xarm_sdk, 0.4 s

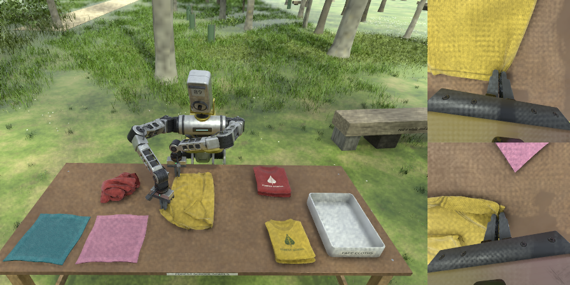R 538 -191 756, 0 0 -100, -43 -90 0, 4. L 273 -146 755, 0 0 -100, 0 -100 0, 4. Base. Camera 1523 35 1803, -84 2 -54, 1 100 2
right.set_servo_cartesian([538.3, -190.7, 755.6, 179.9, -0.3, -25.4])
right.set_gripper_position(33)
left.set_servo_cartesian([273.1, -145.9, 754.5, 179.8, -0.2, -0.2])
left.set_gripper_position(34)
base.move(0.0, 0.0, 0.0)

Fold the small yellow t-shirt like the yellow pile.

right.set_servo_cartesian([540.3, -185.6, 751.7, 179.9, -0.1, -25.2])
left.set_servo_cartesian([274.0, -139.1, 751.5, 179.8, -0.2, -0.2])
left.set_gripper_position(50)
base.move(-0.1, 0.0, 0.0)
